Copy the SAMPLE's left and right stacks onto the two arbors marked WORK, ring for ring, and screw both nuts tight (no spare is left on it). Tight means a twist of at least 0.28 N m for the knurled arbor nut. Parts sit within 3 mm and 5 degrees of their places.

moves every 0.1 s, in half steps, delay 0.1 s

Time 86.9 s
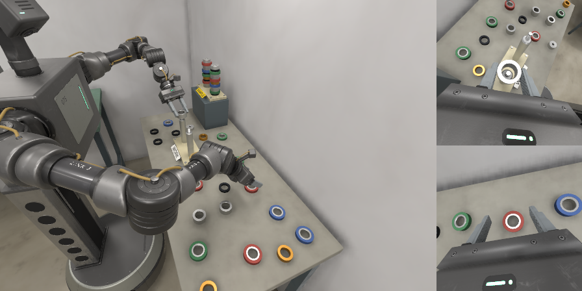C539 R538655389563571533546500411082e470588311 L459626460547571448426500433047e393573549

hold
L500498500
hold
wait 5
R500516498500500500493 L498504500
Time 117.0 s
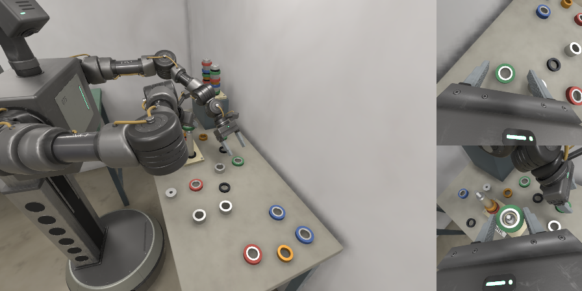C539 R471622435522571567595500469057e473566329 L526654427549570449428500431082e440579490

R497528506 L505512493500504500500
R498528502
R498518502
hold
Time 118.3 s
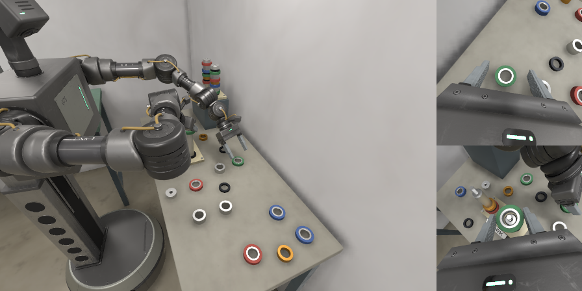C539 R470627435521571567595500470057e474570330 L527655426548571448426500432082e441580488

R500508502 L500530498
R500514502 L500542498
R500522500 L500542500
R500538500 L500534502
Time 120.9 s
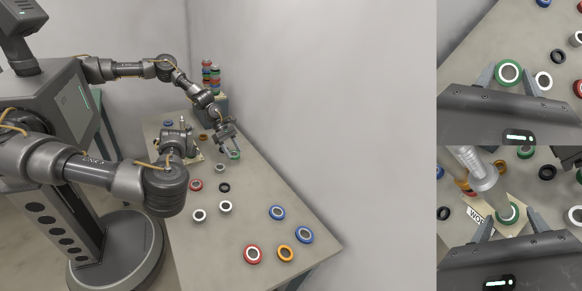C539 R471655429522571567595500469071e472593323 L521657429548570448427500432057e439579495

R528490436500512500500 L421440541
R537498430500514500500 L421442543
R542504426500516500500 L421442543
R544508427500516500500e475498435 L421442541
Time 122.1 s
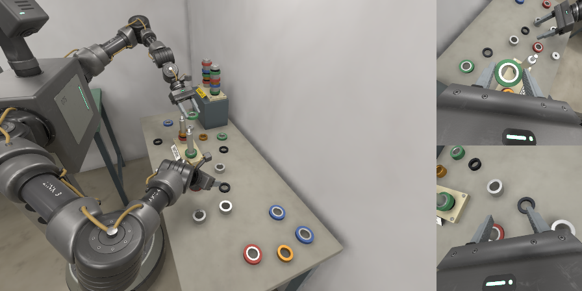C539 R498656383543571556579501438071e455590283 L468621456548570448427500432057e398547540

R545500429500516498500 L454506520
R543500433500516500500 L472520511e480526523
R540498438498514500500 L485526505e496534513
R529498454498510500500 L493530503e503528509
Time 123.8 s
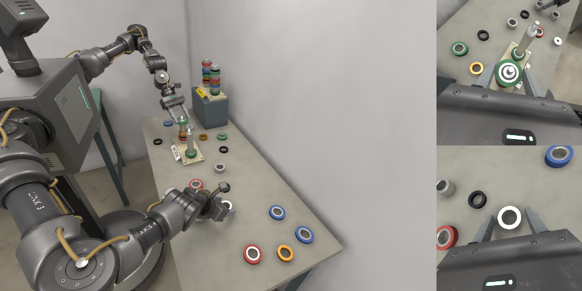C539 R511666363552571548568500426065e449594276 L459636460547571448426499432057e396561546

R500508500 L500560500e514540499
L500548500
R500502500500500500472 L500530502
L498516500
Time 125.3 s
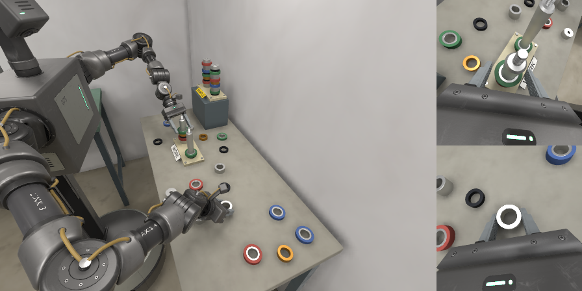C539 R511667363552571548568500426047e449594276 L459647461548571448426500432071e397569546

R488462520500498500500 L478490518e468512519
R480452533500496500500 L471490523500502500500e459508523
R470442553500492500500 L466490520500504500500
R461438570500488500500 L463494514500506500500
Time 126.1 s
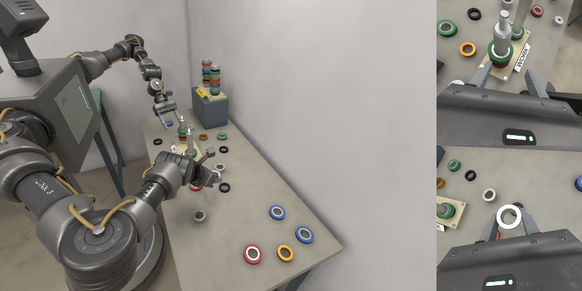C539 R497644387544571555578500438047e459583287 L443646465544571444421500438071e383572554

R452444585500480500500 L433526488500516500500
R452444583500482500500 L433528488500516500500
R452446585500482500500 L437530489500518500500e470534511
R452448585500482500500 L445528492500516500500
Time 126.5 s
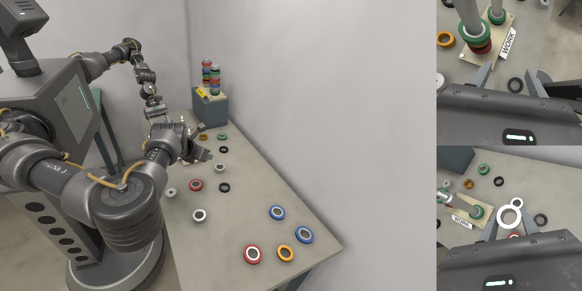C539 R487632405536571561586500449047e467575301 L429652463537571439414500449071e376579556

R452448585500480500500 L458520494500512500500
R452450585500480500500 L474512497500506500500
R452456585502482500500e516460578 L486506498500504502500
R453466581502484500500
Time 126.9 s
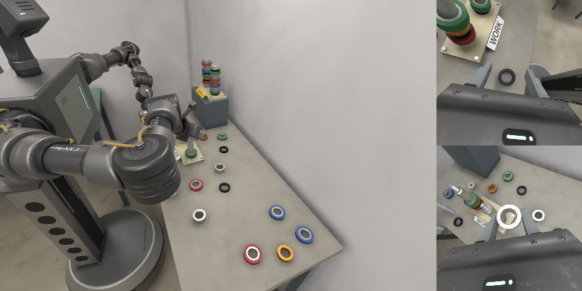C539 R478623421528571565592500460047e470569314 L423655462533571437411500454071e373581557

R462484564500486500500
R473502546500490500500
R485514526502494500500
R490524512
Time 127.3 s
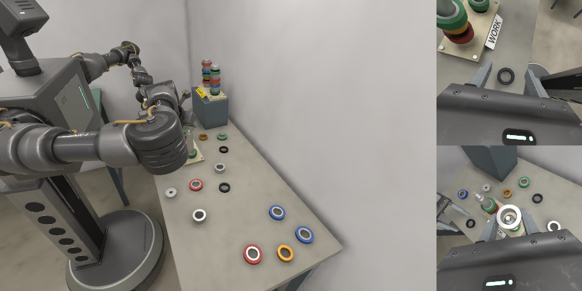C539 R471621434522571567595500469047e473564328 L423655462532571437411500454071e373581557

R495528503500498500500
R498528502
R500516500 L500500500
hold
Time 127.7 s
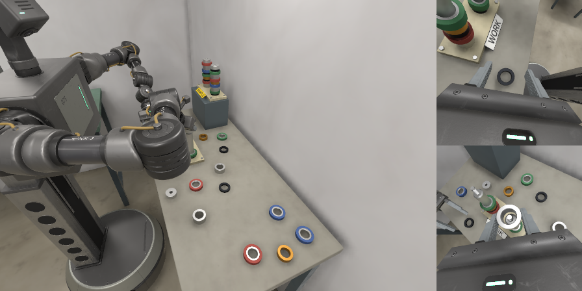C539 R470627435521571567595500470047e474570330 L423655462532571437411500454071e373581557

hold
hold
hold
R500504500 L500516500500500500494
R500508500 L498532500
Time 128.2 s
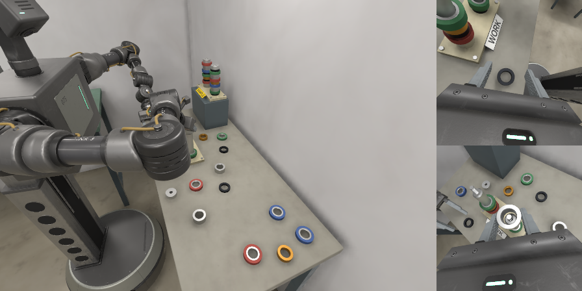C539 R470627435521571567595500470047e474570330 L423656462532571437411500454071e373582557

R500514500 L498542500
R500520500 L500540500
R500534500 L500534500
R500550500 L500524500
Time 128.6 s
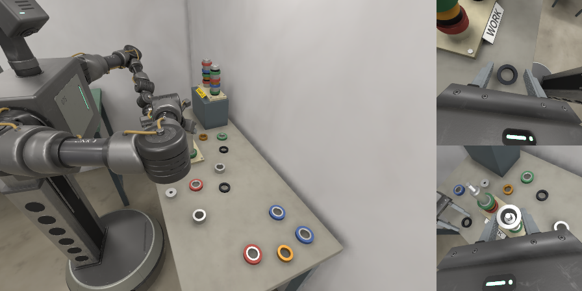C539 R470631436521571567595500470047e474573330 L423664462532571437411500454065e375586556

R500570498e501554496 L500514500
R500584500 L500506500
R500582500 L500504500
R500568498 L500502500500500500472
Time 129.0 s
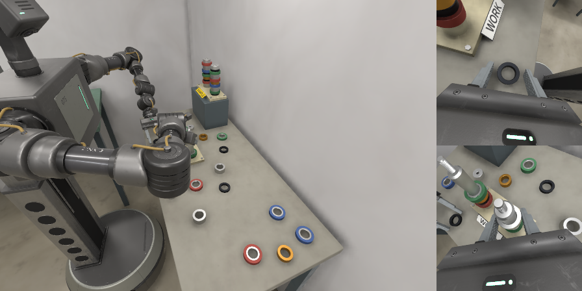C539 R470649435521571567595500470047e473588329 L423667462532571437411500454065e375589556

R500548498
R500528500 L498500500
R500514500
R500508500500500500515
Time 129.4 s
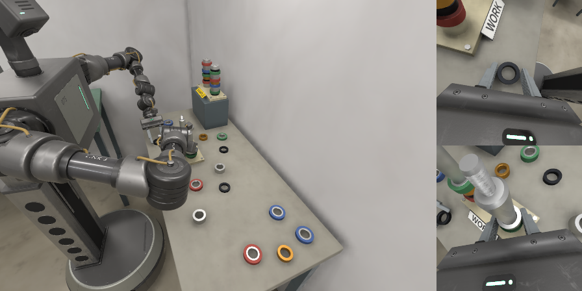C539 R470657436521571567595500470047e472595329 L423667462532571437411500454047e375589556

hold
hold
hold
hold
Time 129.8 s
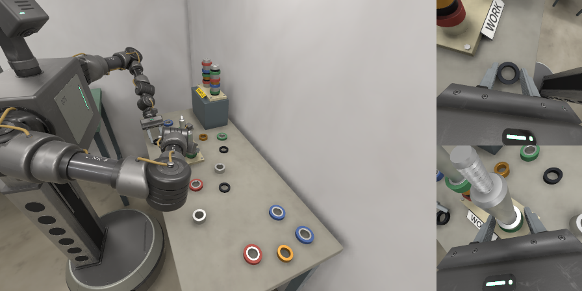C539 R470657436521571567595500470062e472595329 L422667462532571437411500454046e375589556

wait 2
R496488491
R493478481
R495474473500502500500
R497480469500504500500 L500498500
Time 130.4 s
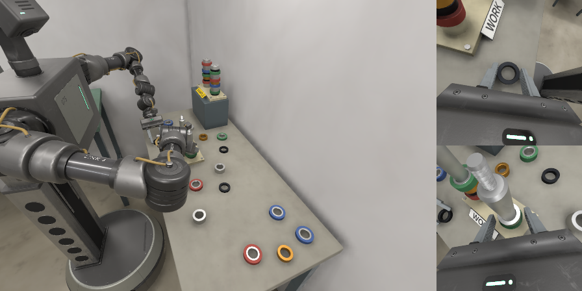C539 R469653432521571567595500470062e472592325 L422667462532571437411500454046e375589556

R509488461500506500500 L502490500
R523494453500510500520 L506476499
R545504441500516500500e490492443 L516460499500498500500
R567510431500522500500 L526446501500496500500
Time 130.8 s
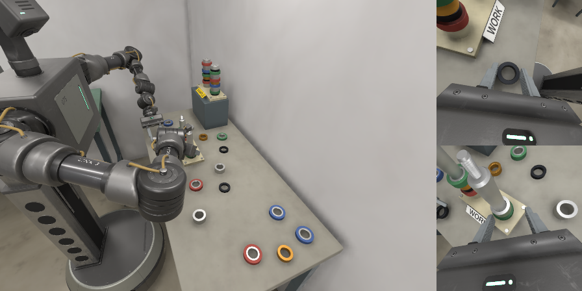C539 R474652422527571565593500462080e471590316 L424662462533571437411500454046e375586556

R582510429500526500500 L536434502500494500500e513454498
R588510431500530500500 L544426504500492500500e517446495
R589508435500530500500 L548424505500490500500
R591504435500530500500 L548424505500488500500
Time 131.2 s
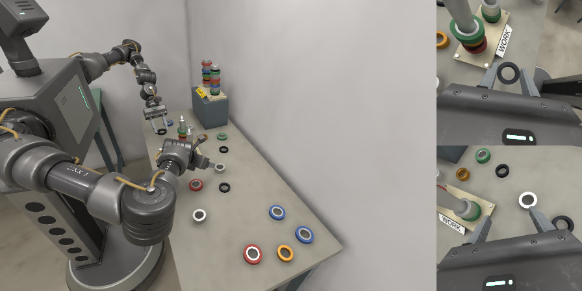C539 R490654409538571560584500446082e468590307 L432649463535571439414500449046e377578556

R591502435500530500500 L548424503500488500500
R591502433500530498500 L546422502500488500500
R589502435500530498500 L547424500500488498500e517444487
R591500433500530500500 L549424499500488498500
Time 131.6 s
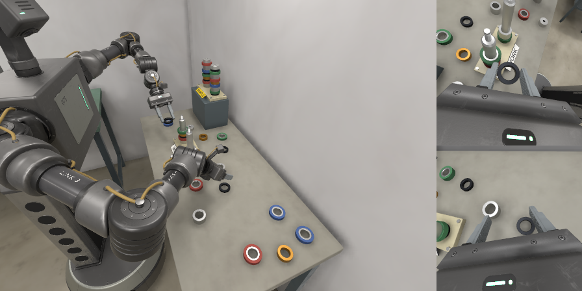C539 R510655395550571550571500429082e465590300 L442633463541571442419499442046e380568554

R591498435500530500500 L545436496500488500500
R591500435498530500500 L542454493500490500500
R589500435498530500500e503494505 L540472491500492500500
R589500433500530498500e504492509 L538486491500494500500
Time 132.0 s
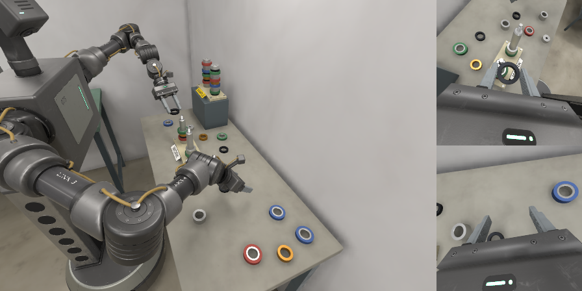C539 R530655381559571538553500415082e464590298 L451621462546571446423500436046e384558551

R589500433500530498500 L532500492500496500500
R587500434500530500500 L526512491500496498500
R580500439500528500500 L518520493500496498500
R571500446498526500500 L511526498
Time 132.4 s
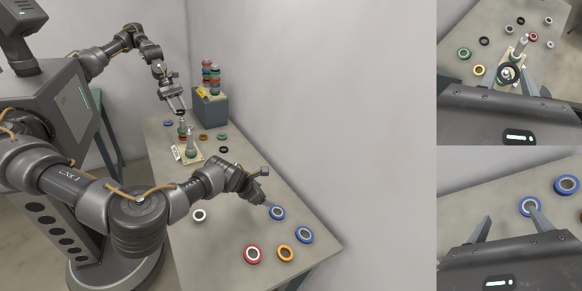C539 R549655366566571524534501406082e466589300 L458622460547571448426500433046e391557547

R552500461498518500500 L504528501
R531500477500512498500 L500524500
R514500488 L498514500
hold
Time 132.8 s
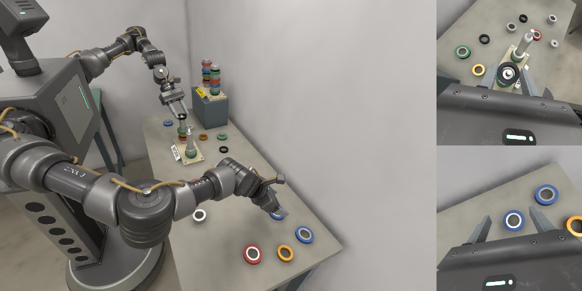C539 R559655359569571516522500402082e467589305 L459627460548571448426500433046e393561547

hold
hold
R500516500500500500494 L498504500
R502532498 L500508500
R500542498 L500514500
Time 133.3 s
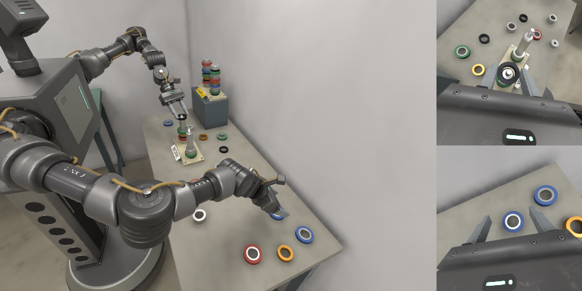C539 R559656358569570516522500402082e467590305 L459628460548571448426500433046e393561547

R500542500 L500520500e504508499
R500534500 L500530500e506514499
R500522500 L500540500
R500514500 L498548500
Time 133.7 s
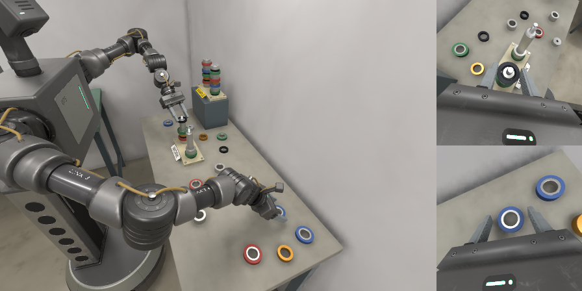C539 R559665358569571516522500402076e467596307 L459633460548571448426500433046e395565547

L498548500
R498502500 L500536500
R498502500500500500471 L500524500
L500512500
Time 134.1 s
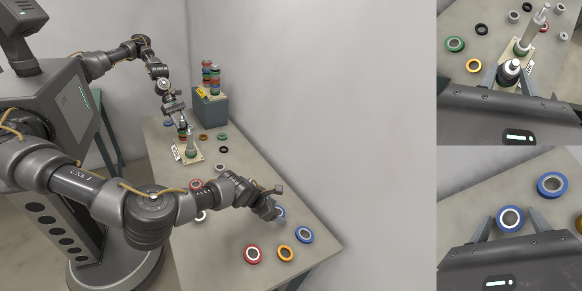C539 R559667358569570516522500402076e467596307 L459642460548571448426500433046e396570547

L498508500500500500515
hold
L500500500
L500500500
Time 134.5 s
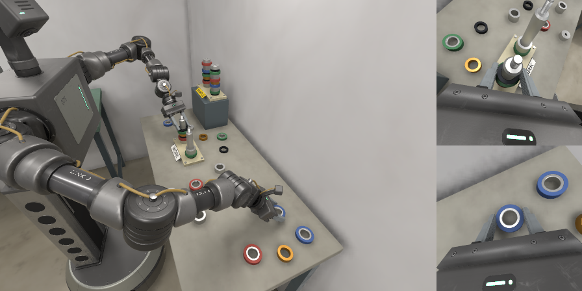C539 R559667358569570516522500402056e467596307 L459644460548571448426500433057e396572547

L500498500
hold
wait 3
R497490504 L493498507
R493478507 L487494516
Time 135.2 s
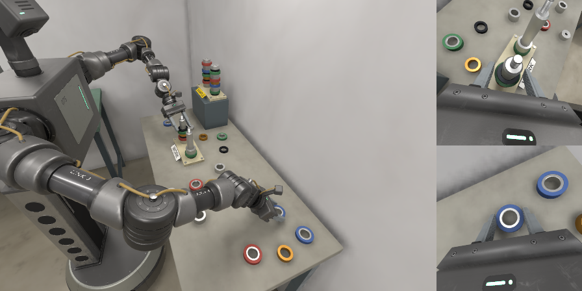C539 R559667358569571516522500402056e467596307 L459644460548571448426500433061e395572548

R483462513500498500500 L477494526
R471452523500494500500 L469496537500498500500
R452444540498488500500 L463502548500494500500e438500529
R437442556500480500500 L461508556500492500521
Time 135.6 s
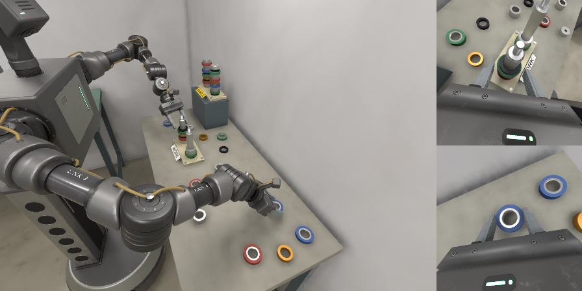C539 R554659362569571518525500403056e467591303 L454643467548571448427500432061e385572553

R427444566500474500500 L461516560500492500500
R423448567500472500500 L460522562500490500500
R420450571500472502500 L460524564500490500500
R420452569500472502500e502468502 L462524564500488500500
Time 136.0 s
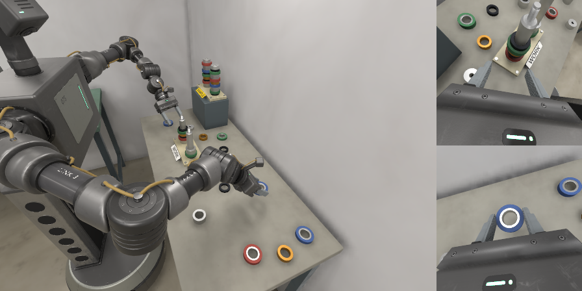C539 R541648374565570528540500408056e466586300 L446646478552571451431500427079e372575557

R418454571500470502500e503468507 L462522564500488502500
R418456572500470500500e506472509 L462522564500488502500
R418458572500470500500e507474516 L462520564500488500500
R418458572500470500500e510474522 L460518564500488500500
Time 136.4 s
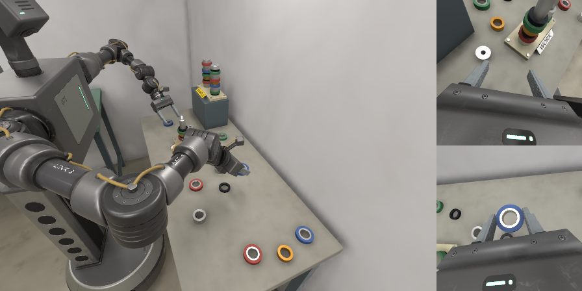C539 R523638389558571541558500419056e467580301 L438651492555571456438500422082e354579560

R415458574502470502500e509474526 L463516560500488500500e423510496
R416460572500470502500e512474533 L466514553500490500500
R418460572500470500500e512472537 L477510538500494500500
R416466572500470500500e513474543 L486510524500496500500
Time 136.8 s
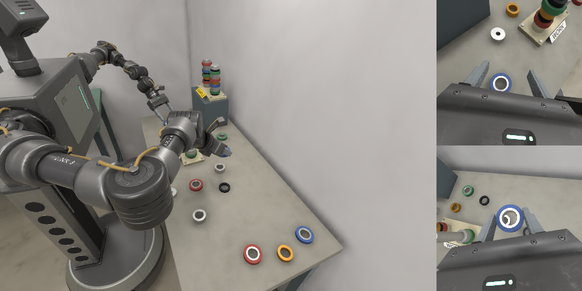C539 R506629405547571552574500433056e469574307 L430654505559570460444500417082e338581560

R415466574500470500500e512474547 L494504511
R417468574500470502500e511474551
R415474574500470502500e510478555
R416480570500472500500
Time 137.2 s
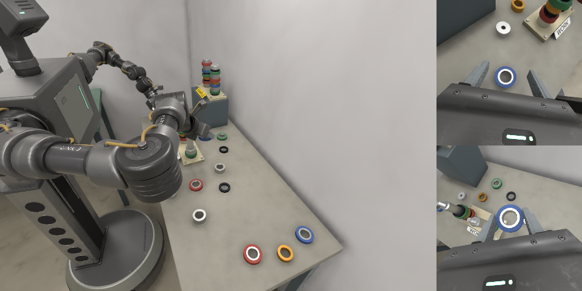C539 R488622421535571561587500451056e471569317 L428655508559570461446500416082e334582559

R428492560502476500500
R447504545502482500500
R467518526500488500500
R483526513500494500500
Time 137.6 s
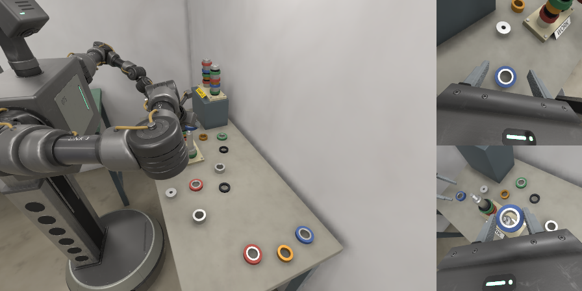C539 R473621434523571567594500467056e473567328 L428655508559570461446500416082e334582559

R495530505
R500528500
R500518498
hold
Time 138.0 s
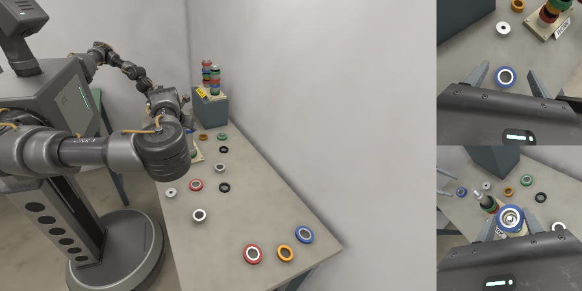C539 R470627436521571567595500470056e474572330 L428655508559571461446500416082e334582559

hold
R498498500
L498502500500500500493
R500502500 L498516502
R500508500 L500530502
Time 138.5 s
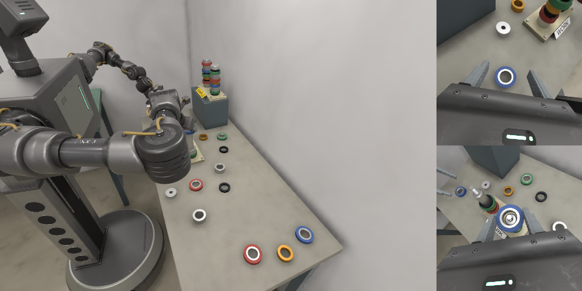C539 R470627435522571567595500470056e474573330 L428656508559570461446500416077e334582559

R500516500 L500540500
R500522500 L500542500
R500530500 L498536500
R498538500 L498524500
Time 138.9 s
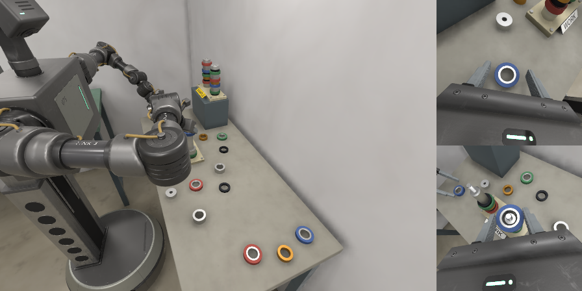C539 R470631436522571567595500470056e474577330 L428664508559571461446499416075e338583560

R498552500 L500512500
R500564498e499550492 L500506500
R500564498 L500504500
R500552500 L500502500502498500472
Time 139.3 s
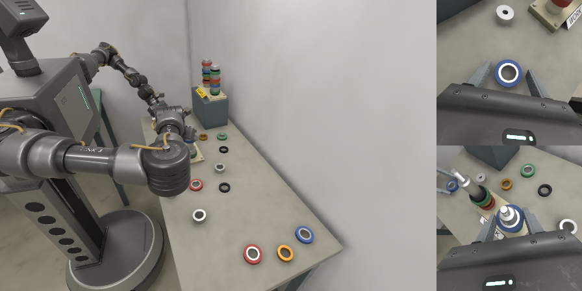C539 R470641436521571567595500470056e474584329 L428667508559570461446500416075e339584560

R498538500
R500524498 L500500500500500500500
R500512498
R500506500500500500515
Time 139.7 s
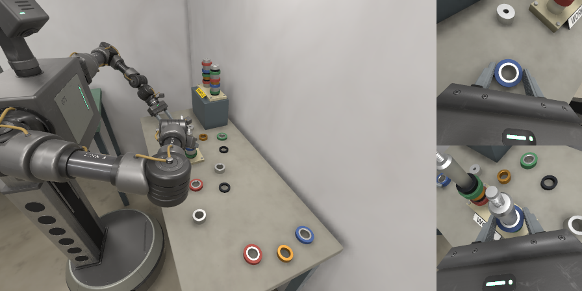C539 R470650436521571567595500470056e473592329 L428667508560571462446500416057e340584560

hold
R500500500
hold
R500498500
